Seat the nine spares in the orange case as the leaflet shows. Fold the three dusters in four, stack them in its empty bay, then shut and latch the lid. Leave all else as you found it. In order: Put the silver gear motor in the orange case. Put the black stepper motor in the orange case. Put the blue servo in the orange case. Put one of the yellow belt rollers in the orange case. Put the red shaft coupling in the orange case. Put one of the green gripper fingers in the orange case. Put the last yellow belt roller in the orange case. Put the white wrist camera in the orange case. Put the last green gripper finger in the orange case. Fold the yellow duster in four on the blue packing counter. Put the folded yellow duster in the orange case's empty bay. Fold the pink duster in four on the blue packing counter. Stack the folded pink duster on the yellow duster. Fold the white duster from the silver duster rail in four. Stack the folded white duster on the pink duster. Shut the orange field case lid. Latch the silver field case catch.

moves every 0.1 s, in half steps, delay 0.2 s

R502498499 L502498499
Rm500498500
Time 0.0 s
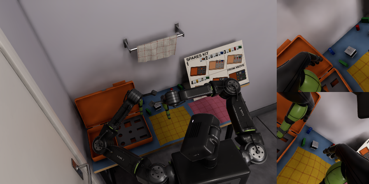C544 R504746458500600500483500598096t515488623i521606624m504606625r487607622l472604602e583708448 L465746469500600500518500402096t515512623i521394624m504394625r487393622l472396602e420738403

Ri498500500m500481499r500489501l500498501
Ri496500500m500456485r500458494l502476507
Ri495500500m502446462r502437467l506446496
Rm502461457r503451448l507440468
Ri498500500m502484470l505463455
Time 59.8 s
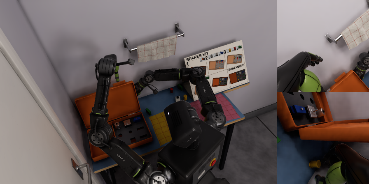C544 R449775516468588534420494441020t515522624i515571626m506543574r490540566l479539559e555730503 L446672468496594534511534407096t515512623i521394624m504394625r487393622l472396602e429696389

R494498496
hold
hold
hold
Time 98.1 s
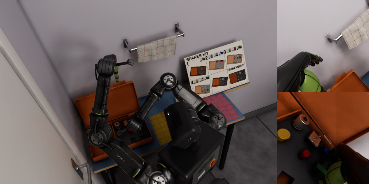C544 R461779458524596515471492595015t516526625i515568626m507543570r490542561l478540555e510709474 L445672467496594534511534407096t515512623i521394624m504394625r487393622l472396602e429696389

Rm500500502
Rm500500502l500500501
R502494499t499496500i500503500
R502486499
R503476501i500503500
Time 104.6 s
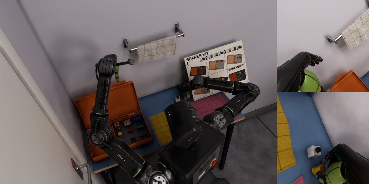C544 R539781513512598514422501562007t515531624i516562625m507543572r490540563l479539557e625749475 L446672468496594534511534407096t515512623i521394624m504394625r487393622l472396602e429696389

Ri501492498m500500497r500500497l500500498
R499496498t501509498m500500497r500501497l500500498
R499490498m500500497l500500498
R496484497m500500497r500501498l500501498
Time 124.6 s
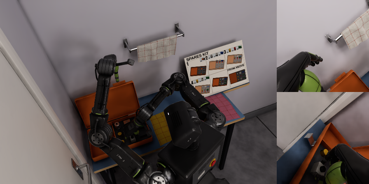C544 R449778438495598518405500469015t516525624i515565625m506545563r490543556l478542551e526729494 L446672468496594534511534407096t515512623i521394624m504394625r487393622l472396602e429696389

hold
hold
Rt500510498i501491498
Rt500503499i500497499
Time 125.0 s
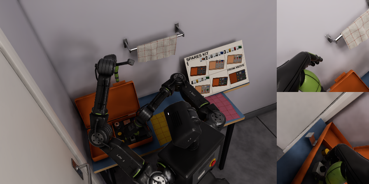C544 R449780438495598518405500469015t516525624i515565625m506545563r490543556l478542551e525730494 L446672468496594534511534407096t515512623i521394624m504394625r487393622l472396602e429696389

Rt500499500i500501500
Rt500497500i500503500
Rt500495500i500505500
Rt500493500i500508500m500499505r500498503l500499503
Rt500497500m500499506r500497504
Ri500503500m500501507r500498506l501498506
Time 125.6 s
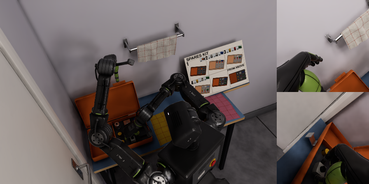C544 R449780438495598518405500469022t515520624i515569625m506545563r490543556l478542551e525730494 L446672468496594534511534407096t515512623i521394624m504394625r487393622l472396602e429696389

Rt500502500m500500506l501499503
Rt500501500m500500505
Rr500500502l500500502
Rm500500502r500500502
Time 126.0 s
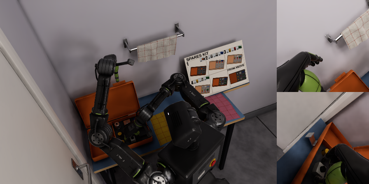C544 R449780438495598518405500469025t515519624i515574625m506544572r490540562l479539556e525730494 L446672468496594534511534407096t515512623i521394624m504394625r487393622l472396602e429696389

Rr500500502
Rr500500502l500500502
R502492499
R502482499
R501472502
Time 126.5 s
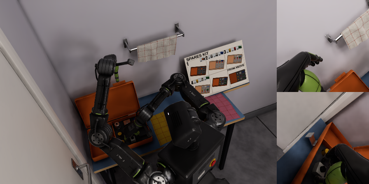C544 R449779438495598518405500469025t515519624i515574625m506544574r490540565l478539559e525730494 L446672468496594534511534407096t515512623i521394624m504394625r487393622l472396602e429696389

R501466502e505476497
R504466505500504500500
R508470507500506500500
R507482506498504501500
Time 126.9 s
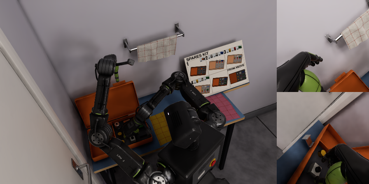C544 R449775438495598518405500469025t515519624i515574625m506544574r490540566l478539559e526726494 L446672468496594534511534407096t515512623i521394624m504394625r487393622l472396602e429696389

hold
hold
hold
R513494514498514501500t500505500i500495500
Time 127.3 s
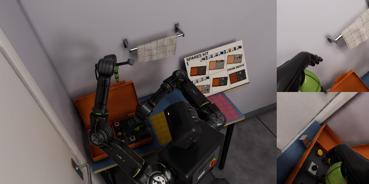C544 R450771439495598517404500472025t515519624i515574625m506544574r490540566l478539559e528724494 L446672468496594534511534407096t515512623i521394624m504394625r487393622l472396602e429696389

R526490528496528502500
R534488535495534503500i500495500
R535490537493536503500t500499500i500498500
R535490537495536503500t500504500i501494499m500500499r500500499l501500499
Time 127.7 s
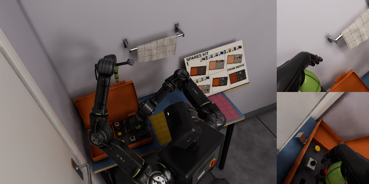C544 R453770443496599516401498485019t515523624i515570626m506544574r490540566l478539559e530724495 L446672467496594534511534407096t515512623i521394624m504394625r487393622l472396602e429696389

R534490535495536503500t500502500i500499500m499500500r500500501l501500500
R534490535495536503500t500503499i500496499r499500500e535488508
R535492537495536503500t499500500i499502500m500500501r500500501e534488506
R535492537494536501500e532494507
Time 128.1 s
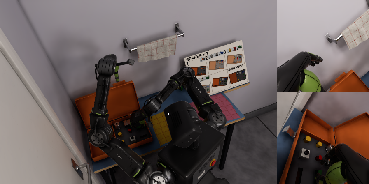C544 R461768451497599512401496512015t516525624i516567625m506544574r490540566l479539559e538723498 L446672468496594534511534407096t515512623i521394624m504394625r487393622l472396602e429696389

R534492535494534501500e532494507
R534490535495534503500
R534490535495536503500
R534492535495536503500
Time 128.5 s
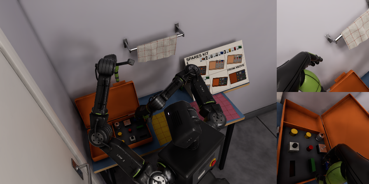C544 R468767459498600507407495538016t515525624i515568625m506544574r490540566l479539559e546721500 L446672468496594534511534407096t515512623i521394624m504394625r487393622l472396602e429696389

R533492538495536503500
R532492536495536503500
R531492534496534502500
R528496536498534505500
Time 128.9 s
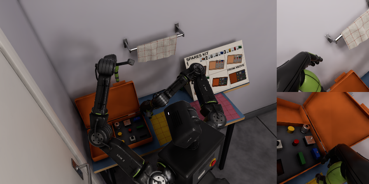C544 R475765467497600503421495561016t515525624i515568625m506544574r490540566l479539559e553721501 L446672468496594534511534407096t515512623i521394624m504394625r487393622l472396602e429696389

R525498535501536506500e520496500
R522500534501536506500e515494500
R522500534501536506500
R523500536501536506500
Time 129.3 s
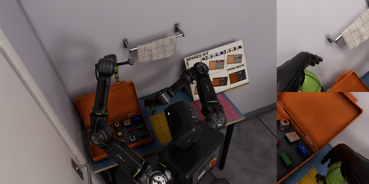C544 R481765475494600503440494580016t515525624i515568625m506544574r490540566l479539559e558721501 L446672468496594534511534407096t515512623i521394624m504394625r487393622l472396602e429696389

R522502534501536506500
R522502534501534506500
R522500534501534506500
R522500534501536506500e511496499
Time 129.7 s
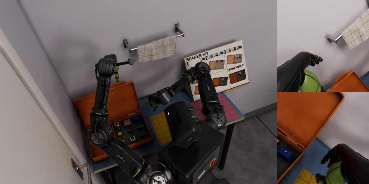C544 R485765483489599505464491593016t515525624i515568625m506544574r490540566l479539559e561721502 L446672468496594534511534407096t515512623i521394624m504394625r487393622l472396602e429696389

R522500534501536506500e509488496
R522500534501536506500e511482495
R522500534501536506500e510478493
R522500534502536508500e509476491
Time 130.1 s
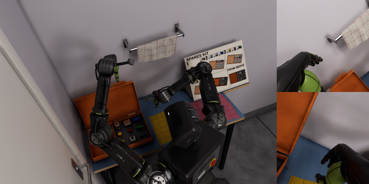C544 R490766491486599508490490599016t515525624i515568625m506544574r490540566l479539559e563720501 L446672468496594534511534407096t515512623i521394624m504394625r487393622l472396602e429696389

R522500534502536508500e509476491
R522500534501534506500e507478490
R522500534501534506500e507478490
R521500535501536506500e502478490
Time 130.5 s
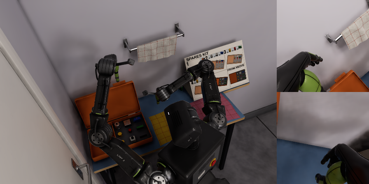C544 R494766498483598513517490598016t515525624i515568625m506544574r490540566l479539559e566716500 L446672468496594534511534407096t515512623i521394624m504394625r487393622l472396602e429696389

R521500535501536506500e500478491
R522500534503536505500e500480491
R522500534503534505500e500490496
R523502536501534506500e503504501
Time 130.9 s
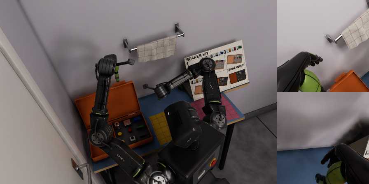C544 R499767507482597518543492590016t515525624i515568625m506544574r490540566l479539559e567711498 L446672468496594534511534407096t515512623i521394624m504394625r487393622l472396602e429696389

R528504540501536506500e506510504
R534510548504536505500
R540514557505536502500
R542516562505536502500
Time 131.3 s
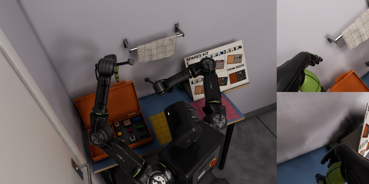C544 R504768515483596523565494575016t515525624i515568625m506544574r490540566l479539559e568711498 L446672468496594534511534407096t515512623i521394624m504394625r487393622l472396602e429696389

R544516561505534502500
R545516554505530502500e515514504
R545514545504524500500e521510501
R548510533503514501500e535512499
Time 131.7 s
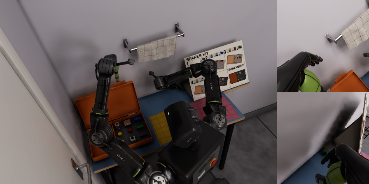C544 R514772529488595530583493556016t515525624i515568625m506544574r490540566l479539559e571715499 L446672468496594534511534407096t515512623i521394624m504394625r487393622l472396602e429696389

R550508521e543514498
R542504514
R528502509
R514500502
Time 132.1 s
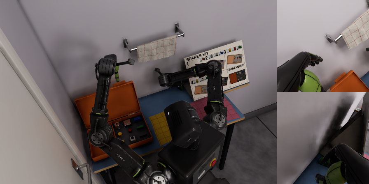C544 R523775536490594532587493548016t515525624i515568625m506544574r490540566l479539559e578718499 L446672468496594534511534407096t515512623i521394624m504394625r487393622l472396602e429696389

hold
hold
hold
hold
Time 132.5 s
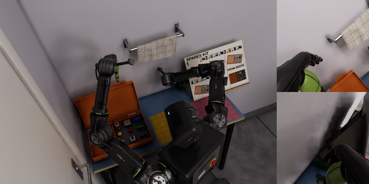C544 R527775537490594532587493549016t515525624i515568625m506544574r490540566l479539559e582719499 L446672468496594534511534407096t515512623i521394624m504394625r487393622l472396602e429696389

hold
hold
hold
R498496496
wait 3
R507498501
R515500504
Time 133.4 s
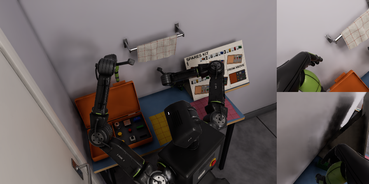C544 R526775537490594532587493549016t515525624i515568625m506544574r490540566l479539559e582719499 L446672468496594534511534407096t515512623i521394624m504394625r487393622l472396602e429696389

R524500504
R529500506
R530502508502502499500
R528504507
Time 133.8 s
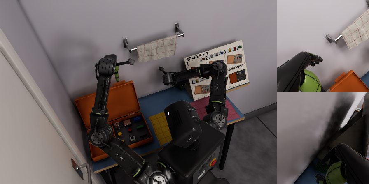C544 R530776538490594532587493549016t515525624i515568625m506544574r490540566l479539559e584720498 L446672468496594534511534407096t515512623i521394624m504394625r487393622l472396602e429696389

R517508503
R506512499
R501516497
R501516497
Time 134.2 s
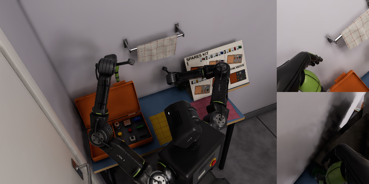C544 R535778540491594532587492548016t515525624i515568625m506544574r490540566l479539559e589723497 L446672468496594534511534407096t515512623i521394624m504394625r487393622l472396602e429696389

R501512497
R500508496
hold
hold
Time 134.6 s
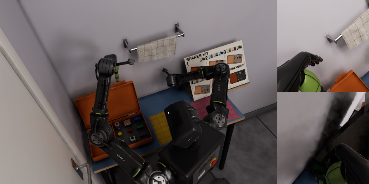C544 R535781540491594532587492548016t515525624i515568625m506544574r490540566l479539559e589724498 L446672468496594534511534407096t515512623i521394624m504394625r487393622l472396602e429696389

hold
Rt500505500i500496500
hold
Ri500496500
Rt500504500i500496500
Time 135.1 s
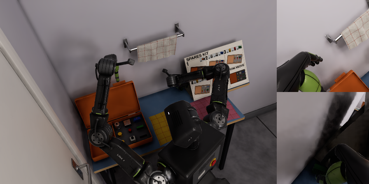C544 R535781540491594532587492548012t515528624i515566625m506544574r490540566l479539559e589724498 L446672468496594534511534407096t515512623i521394624m504394625r487393622l472396602e429696389

Ri500496500
Rt500504500i500495500
Rt500504500i500495500
Rt500504500i501495500
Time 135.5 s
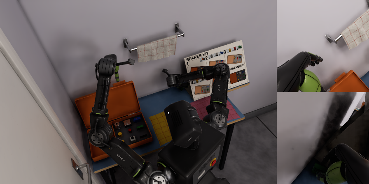C544 R535781540491594532588492548005t515532624i515561625m506544574r490540566l479539559e589724498 L446672468496594534511534407096t515512623i521394624m504394625r487393622l472396602e429696389

Rt500503499i500497499m500500499r500500499
Rt501507497i501493497m500500497r500500497l500500498
Rt501510496i501491496
Rt501510497m500500497r500500497l501500497
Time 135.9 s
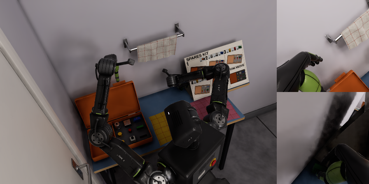C544 R535781540491594532588492548003t515533625i516559626m506544574r490540566l479539559e589724498 L446672468496594534511534407096t515512623i521394624m504394625r487393622l472396602e429696389

Rm500500497r500500497
R499494498m500500497r500500497l501500498
R496490497m500500497r500500497l500500498
R491486495e493488499
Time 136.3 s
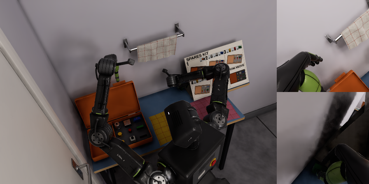C544 R535781540491594532588492548002t515534624i516558625m506544570r490540562l479539556e589724498 L446672468496594534511534407096t515512623i521394624m504394625r487393622l472396602e429696389

R483482492m500500497r500500497l500500498e485484500
R472480487e478486504
R456480481498500501500m500500497r500501498l500501498e463482506
R446482474e451480508
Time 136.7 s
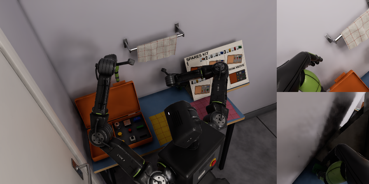C544 R533779539491594532588492548002t515534624i516558625m507544567r491540559l479539554e587722498 L446672468496594534511534407096t515512623i521394624m504394625r487393622l472396602e429696389

R440480471500498500500m500500497r499501499l500501499e446480507
R442480461500492500500e455480503
R448476445501484502500m500501499r499501499l500501499e466480498
R454470431501478502500e478478495
